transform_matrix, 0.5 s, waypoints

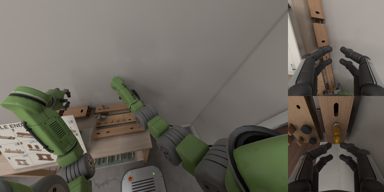R 615 -46 948, 2 -50 -87, 100 2 2, 20, tips 19 -18 146, 18 18 147, -18 17 146, -18 -17 146. L 513 359 1180, 66 24 -71, 75 -20 63, 19, tips 19 18 146, 18 -18 146, -18 -18 146, -18 18 146. Base. Camera 111 -12 1587, 65 -12 -75, -17 -98 0
right matrix: -0.006 1.000 0.023 0.615 0.868 0.016 -0.496 -0.046 -0.496 0.017 -0.868 0.948; gripper: 0.020; thumb: 0.019 -0.018 0.146; index: 0.018 0.018 0.147; middle: -0.018 0.017 0.146; ring: -0.018 -0.017 0.146
left matrix: -0.006 0.748 0.664 0.513 0.950 -0.204 0.238 0.359 0.313 0.632 -0.709 1.180; gripper: 0.019; thumb: 0.019 0.018 0.146; index: 0.018 -0.018 0.146; middle: -0.018 -0.018 0.146; ring: -0.018 0.018 0.146
base: 0.000 0.000 0.000

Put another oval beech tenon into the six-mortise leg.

right matrix: -0.596 0.799 0.081 0.587 0.733 0.583 -0.352 -0.061 -0.328 -0.151 -0.933 0.969; thumb: 0.018 -0.018 0.146; ring: -0.018 -0.018 0.147
left matrix: -0.006 0.748 0.664 0.512 0.950 -0.204 0.238 0.358 0.314 0.632 -0.709 1.181
